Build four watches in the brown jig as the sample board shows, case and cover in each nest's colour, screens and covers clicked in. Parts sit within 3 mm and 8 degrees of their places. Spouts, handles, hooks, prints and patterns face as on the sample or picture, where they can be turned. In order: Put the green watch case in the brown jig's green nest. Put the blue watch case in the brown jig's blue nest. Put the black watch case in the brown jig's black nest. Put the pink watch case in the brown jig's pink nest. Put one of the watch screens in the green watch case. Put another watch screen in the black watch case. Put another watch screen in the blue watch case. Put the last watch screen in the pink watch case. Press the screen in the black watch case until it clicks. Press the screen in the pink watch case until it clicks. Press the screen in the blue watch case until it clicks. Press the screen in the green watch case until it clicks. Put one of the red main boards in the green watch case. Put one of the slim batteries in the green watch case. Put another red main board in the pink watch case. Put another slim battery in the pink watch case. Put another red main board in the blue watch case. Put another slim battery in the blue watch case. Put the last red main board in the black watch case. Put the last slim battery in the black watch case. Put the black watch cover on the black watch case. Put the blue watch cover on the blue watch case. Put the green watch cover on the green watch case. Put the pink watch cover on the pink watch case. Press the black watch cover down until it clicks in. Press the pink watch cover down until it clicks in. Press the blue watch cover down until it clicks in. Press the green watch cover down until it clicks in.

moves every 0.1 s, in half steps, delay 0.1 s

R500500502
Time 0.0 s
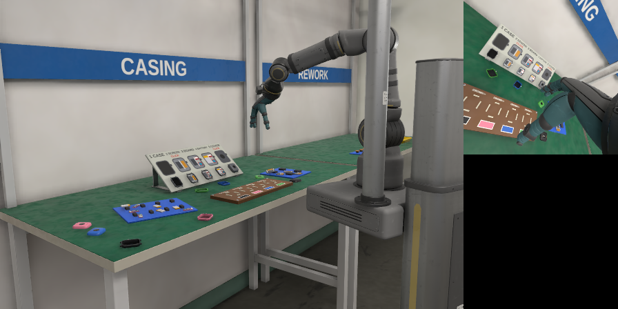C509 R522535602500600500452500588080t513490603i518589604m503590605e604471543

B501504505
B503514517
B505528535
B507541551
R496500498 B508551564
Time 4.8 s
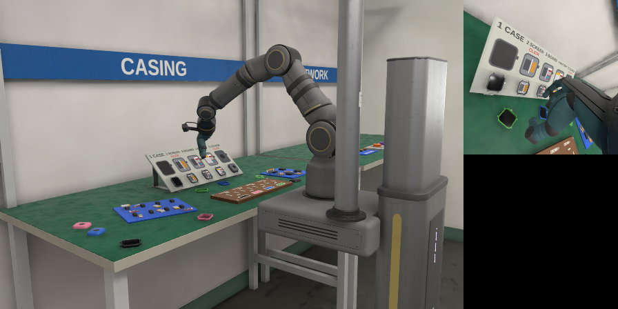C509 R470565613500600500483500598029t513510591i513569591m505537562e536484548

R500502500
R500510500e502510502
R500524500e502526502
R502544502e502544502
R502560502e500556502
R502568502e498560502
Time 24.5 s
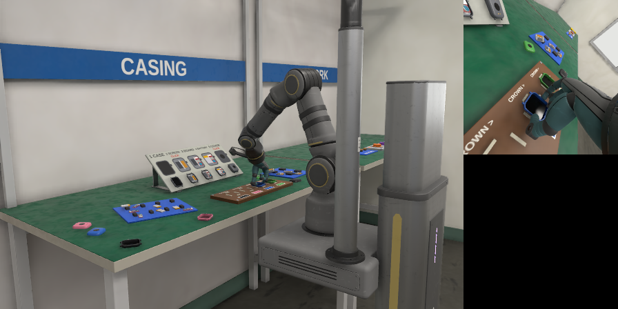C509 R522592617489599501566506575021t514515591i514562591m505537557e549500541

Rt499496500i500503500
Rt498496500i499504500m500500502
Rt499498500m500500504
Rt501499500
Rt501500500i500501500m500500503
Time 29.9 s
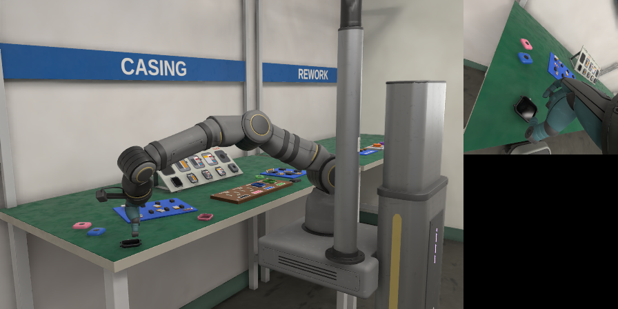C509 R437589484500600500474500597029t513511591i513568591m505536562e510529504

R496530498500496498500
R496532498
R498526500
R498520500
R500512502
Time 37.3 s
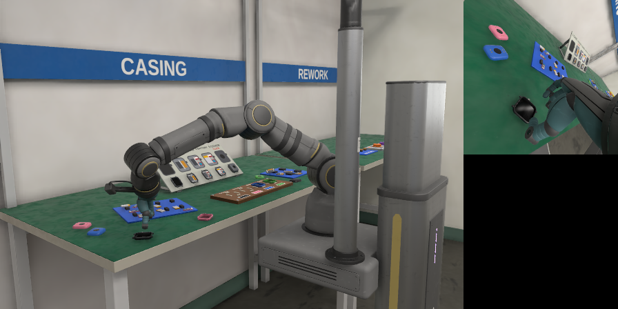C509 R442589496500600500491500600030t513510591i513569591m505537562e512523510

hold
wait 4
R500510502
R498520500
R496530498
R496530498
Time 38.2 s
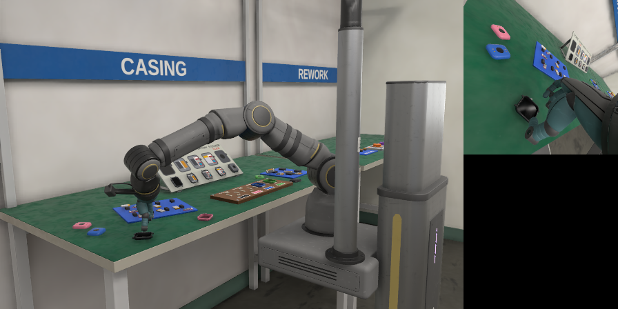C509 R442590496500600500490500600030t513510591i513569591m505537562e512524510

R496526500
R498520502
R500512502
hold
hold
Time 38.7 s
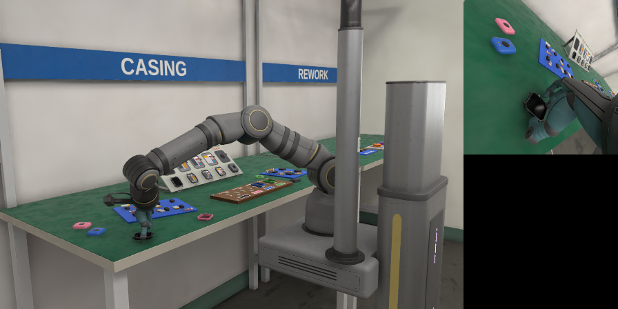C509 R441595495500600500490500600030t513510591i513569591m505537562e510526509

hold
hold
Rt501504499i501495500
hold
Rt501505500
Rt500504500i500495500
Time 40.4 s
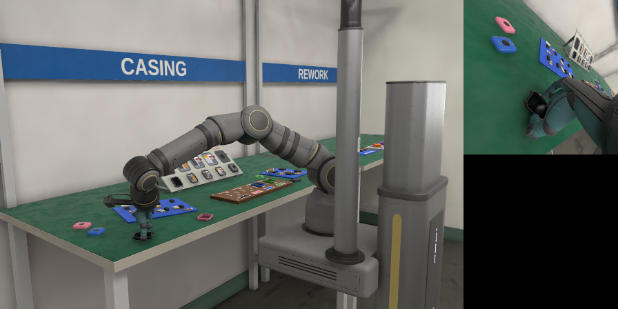C509 R441596495500600500490500600022t514515591i514563591m505537557e510526509

R500480502
R506462510
R513446520500504500500e515474519
R526434541500510500500
R541432562500516498500
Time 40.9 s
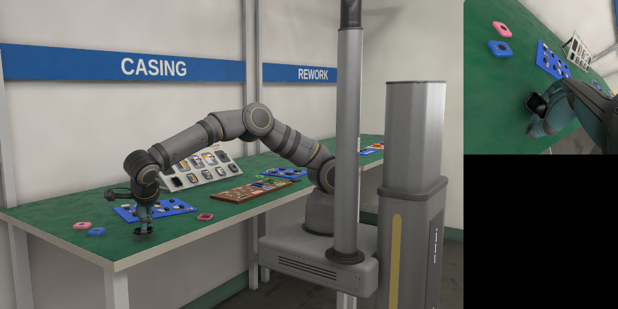C509 R442590497500600500491500600022t513515591i514562591m505537557e513522512

R558434590500522498500
R570442611500526500500
R579458625500530500500
R583476631500532500500
R585488635500534498500
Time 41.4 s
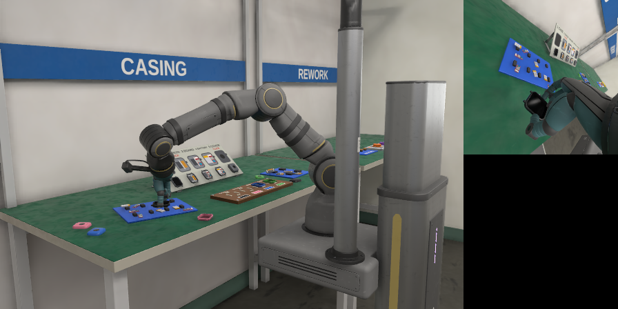C509 R454578516499600500507500600022t513515591i514562591m505537557e526508522

R587496635500534498500
R588498637500534498500
R587500635500534500500
R585500635500534500500
R585502635500534500500
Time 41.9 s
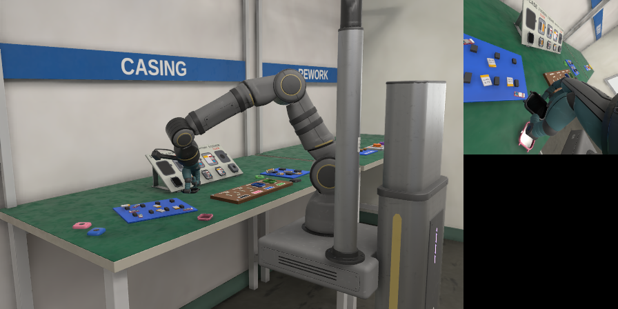C509 R471577544500600500531500595022t513515591i514562591m505537557e539501527

R585512635500534498500
R585522633500534498500
R585534631500532498500
R581540627500532500500
R575544613502528500500
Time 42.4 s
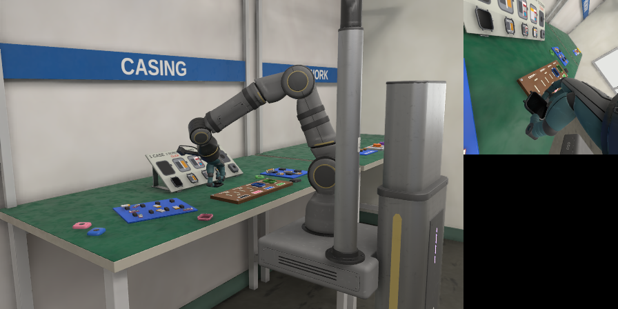C509 R488581571500600499552500585022t513515591i514562591m505537557e544499531

R562542596502524500500
R545536568502516500500
R530526547500512500500
R515514525
hold
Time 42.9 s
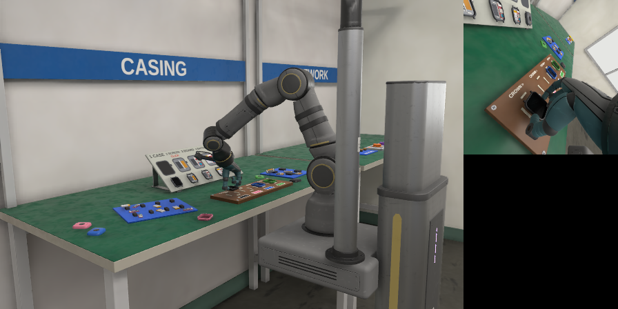C509 R498589588500600500564500577022t513515591i514562591m505537557e543501536

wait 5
R500500500
hold
hold
R500500500
hold
hold
R500506500502502504500
R500514500502502506500
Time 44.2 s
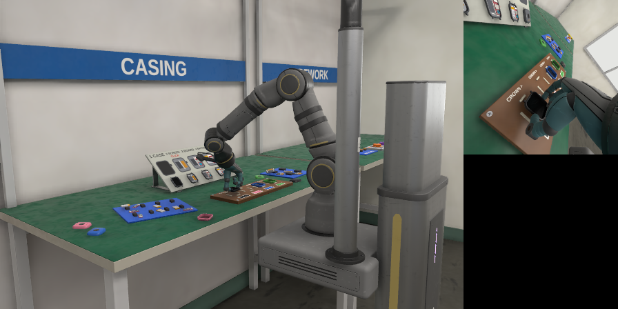C509 R498589588500600500564500577022t513515591i514562591m505537557e543501536

R500518500502502506500
R500516500502502504500
R500512500
hold
R502504502
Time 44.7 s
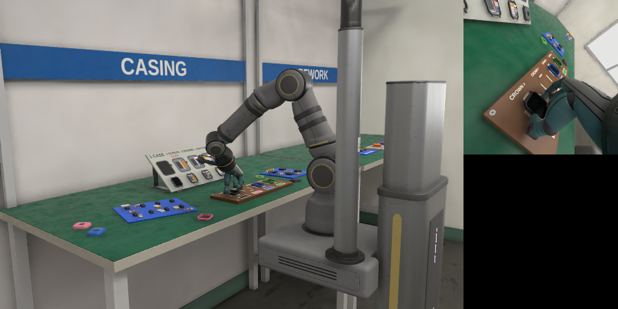C509 R498592588497600501565501576022t513515591i514563591m505537557e542501536

hold
hold
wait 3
R500500502
hold
hold
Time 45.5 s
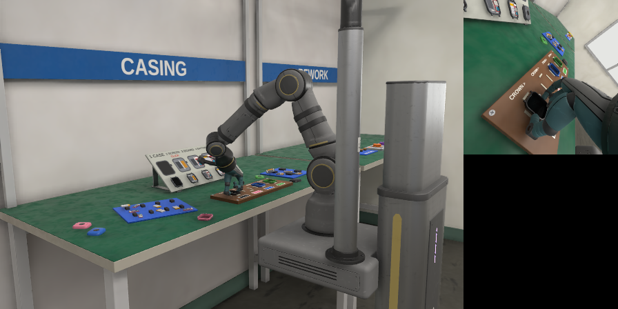C509 R498593588497600501565501576021t513515591i514563591m505537557e542501536

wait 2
Rt500501500i500499500
Rt500499500i500501500
Rt500498500i500502500
Rt500497500i500502500
Ri500503500
Rt498497500i499504500
Ri499505500
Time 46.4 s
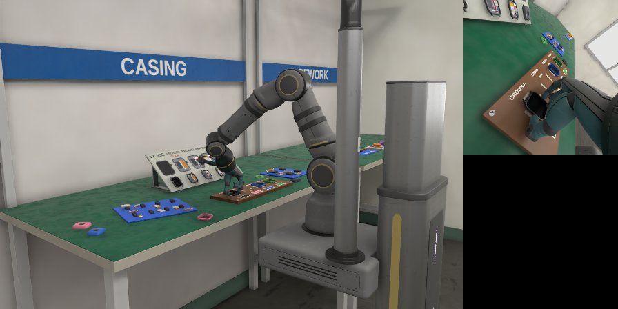C509 R498593588497600501565501576026t513512591i514565591m505537557e542501536

Rt499498500
Rt501499500i500501500m500500502
Rm500500504
hold
Rm500500503
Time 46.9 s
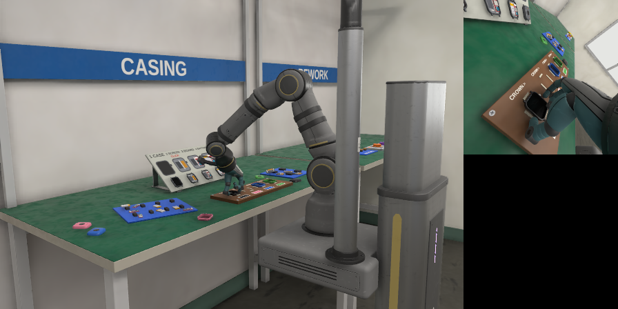C509 R498593588497600501565501576030t513510591i513569591m505537561e542501536

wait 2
R500492502t500497502i500503502
R500486500
R498474492500498500500
R493464478500494500500t500499500
R482456455500488500500
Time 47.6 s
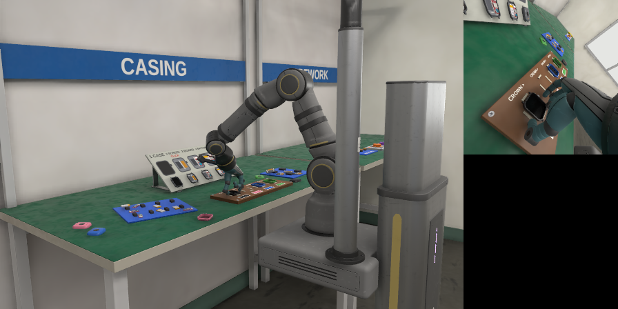C509 R498590588497600501565501576034t513508593i513571593m505537562e544500535

R473454429500484498500
R462456399500476498500
R451462376500472498500
R446480360498466498500
R442500354498466496500
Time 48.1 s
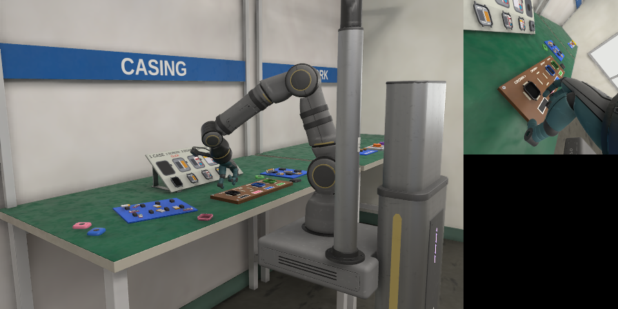C509 R491582570497600502553500585034t513507592i513571593m505537562e548498528

R444518352498464496500
R444528356498466496500
R451532372498470498500
R460532392498474498500e456516498
R471526423498482498500
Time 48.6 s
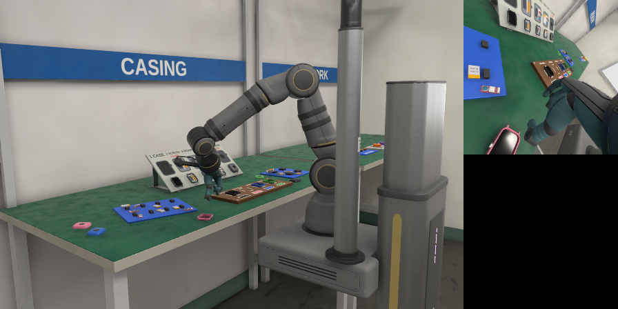C509 R482585543499600501534500594034t513507592i513571593m505537562e543499525

R480520449498488500500
R489510474
R496504488
R500500498500498500500
hold
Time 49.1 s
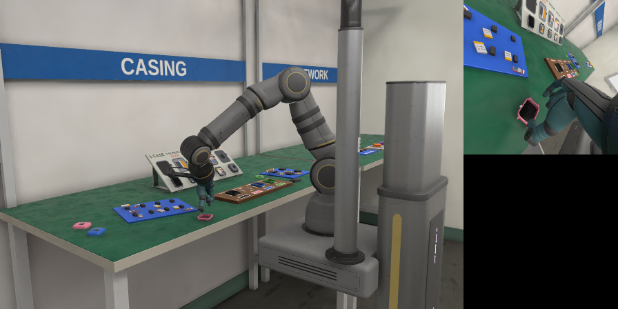C509 R478589532500600500525500597034t513507592i513571593m505537562e538501525

R500500502
hold
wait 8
R500510502
R500522502
R498532502
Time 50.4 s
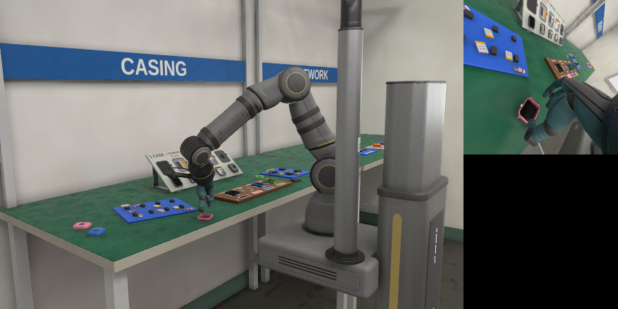C509 R478589532500600500525500597034t513507592i513571593m505537562e538501525

R498532502
R500528502
R500520502
hold
hold
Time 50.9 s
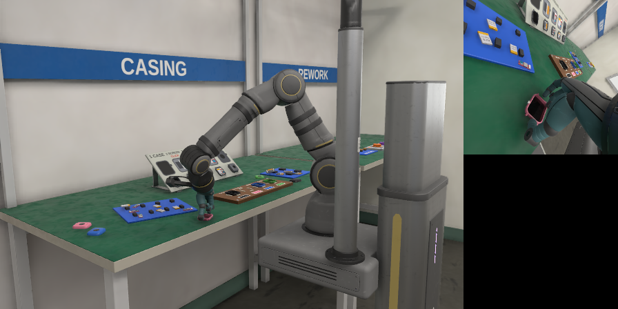C509 R477595532500600500525500597034t513507592i513571593m505537562e534503525

hold
hold
Rt500506498i500495498
hold
hold
Rt500505499i500496499
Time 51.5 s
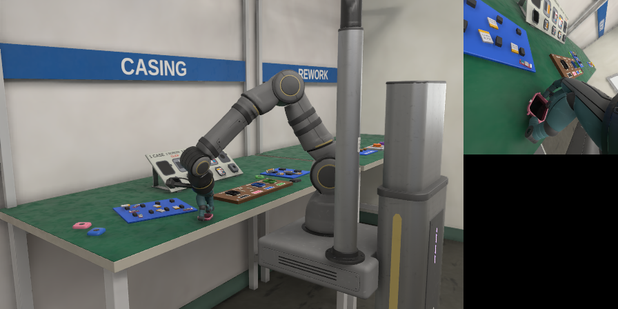C509 R477596532500600500525500597027t513512591i513568592m505537562e534503525

Rt500502500i500497500
Ri500497499m500500498
Rm500500497
hold
Rm500500497
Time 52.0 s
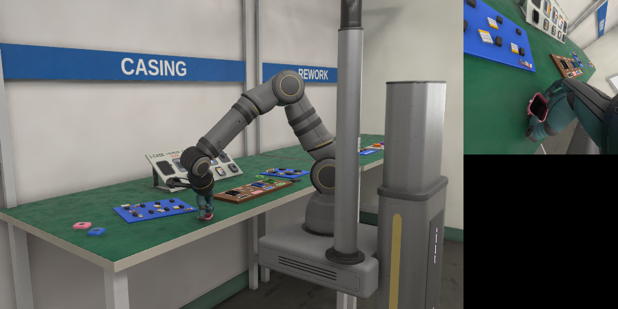C509 R477596532500600500525500597026t513512591i513567591m505537559e534503525

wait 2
R500492502
R502482502
R504466510498506500500
R511452520498516500500
R520442541500534500500
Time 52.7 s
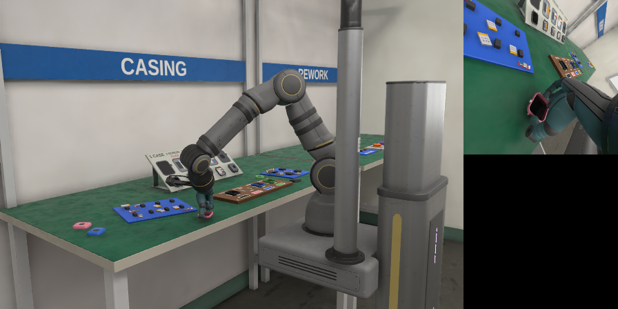C509 R478592532500600500526500597027t513512591i513567591m505537558e537502525

R529438565500552500500
R542440590500572500500
R551446612500588500500
R559462626500600500500
R561476632500606500500
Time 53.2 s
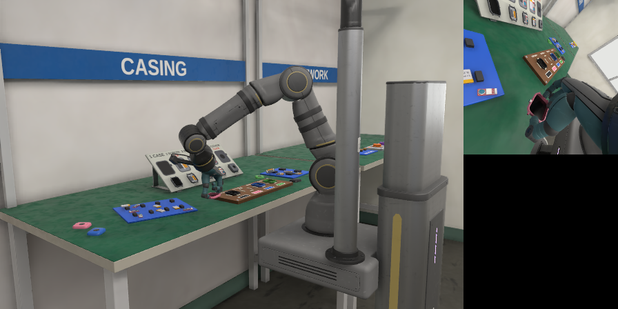C509 R484581548499600500564501576027t513512591i513567591m505537558e541500529

R563492636500608498500
R563500636500610498500
R563510636500610498500
R561520636500610500500
R561530634502606500500
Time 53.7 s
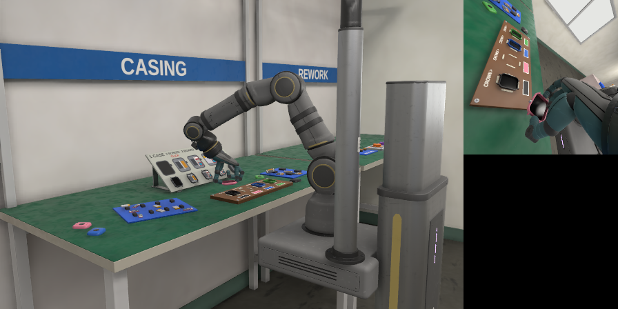C509 R495579572500600499598500517027t513512591i513567591m505537558e537503537

R559538630502602500500
R555540614502590500500
R546540596500578500500e495554580
R535532569500556500500
R524522547500538500500
